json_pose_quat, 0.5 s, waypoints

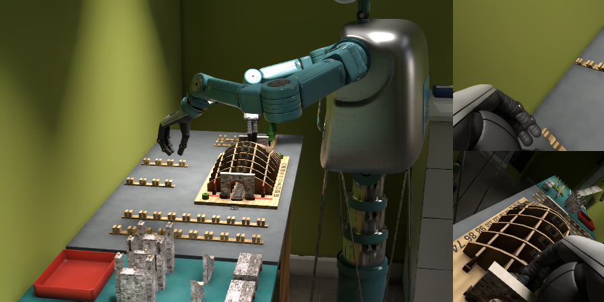R 450 -192 77, -5 3 -100, -18 98 4, 22, tips 15 27 124, 23 64 126, 7 65 125. L 499 380 202, 0 0 -100, -100 0 0, 14, tips 15 -32 124, 24 -62 125, 7 -61 126. Base. Camera -295 2091 817, 33 -89 -31, -94 -35 0
{"right": {"position": [0.450, -0.192, 0.077], "rotation": [0.021, 0.089, -0.996, -0.016], "gripper": 0.022, "thumb": [0.015, 0.027, 0.124], "index": [0.023, 0.064, 0.126], "middle": [0.007, 0.065, 0.125]}, "left": {"position": [0.499, 0.380, 0.202], "rotation": [0.001, -0.708, 0.706, 0.000], "gripper": 0.014, "thumb": [0.015, -0.032, 0.124], "index": [0.024, -0.062, 0.125], "middle": [0.007, -0.061, 0.126]}, "base": [0.000, 0.000, 0.000]}

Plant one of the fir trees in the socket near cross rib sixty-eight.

{"right": {"position": [0.450, -0.192, 0.088], "gripper": 0.027, "thumb": [0.015, 0.026, 0.124], "index": [0.023, 0.068, 0.126], "middle": [0.006, 0.068, 0.125]}, "left": {"position": [0.499, 0.381, 0.202], "gripper": 0.015, "middle": [0.007, -0.062, 0.126]}}
